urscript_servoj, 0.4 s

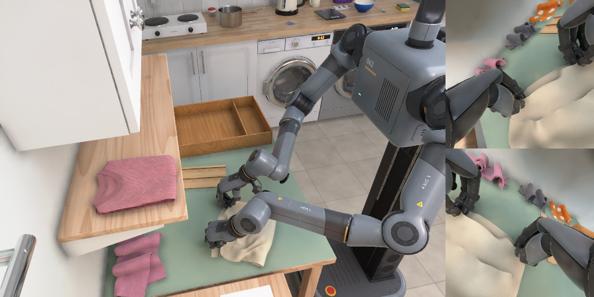R joints 33 15 -60 81 -1 -78 89, 581 6 838, 3 6 -100, 94 -34 0, 0, tips 17 45 120, 24 57 123, 6 56 123, -13 54 121. L joints 28 35 -42 85 36 -48 21, 634 151 836, -2 -7 -100, -93 37 0, 0, tips 17 -44 121, 24 -56 124, 6 -53 122, -14 -43 57. Torso joints 735. Base. Camera 680 720 1699, -9 -76 -64, -99 16 -5
servoj([0.5825, 0.2569, -1.0553, 1.4158, -0.0213, -1.3571, 1.5492]) # right
rq_move(255) # right
set_thumb([0.017, 0.045, 0.120]) # right
set_index([0.024, 0.057, 0.123]) # right
set_middle([0.006, 0.056, 0.123]) # right
set_ring([-0.013, 0.054, 0.121]) # right
servoj([0.4838, 0.6162, -0.7384, 1.4828, 0.6325, -0.8298, 0.3709]) # left
rq_move(255) # left
set_thumb([0.017, -0.044, 0.121]) # left
set_index([0.024, -0.056, 0.124]) # left
set_middle([0.006, -0.053, 0.122]) # left
set_ring([-0.014, -0.043, 0.057]) # left
set_torso([0.735])
set_base([0.000, 0.000, 0.0000])

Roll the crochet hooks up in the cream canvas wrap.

servoj([0.6035, 0.2663, -1.0222, 1.4261, 0.0322, -1.3626, 1.4931]) # right
set_thumb([0.020, 0.061, 0.112]) # right
set_index([0.023, 0.045, 0.119]) # right
set_middle([0.006, 0.051, 0.121]) # right
servoj([0.5043, 0.6188, -0.7326, 1.4937, 0.6464, -0.8742, 0.3832]) # left
set_thumb([0.020, -0.062, 0.113]) # left
set_index([0.023, -0.045, 0.120]) # left
set_middle([0.006, -0.047, 0.119]) # left
set_ring([-0.013, -0.043, 0.056]) # left
set_base([0.000, 0.000, 0.0005])
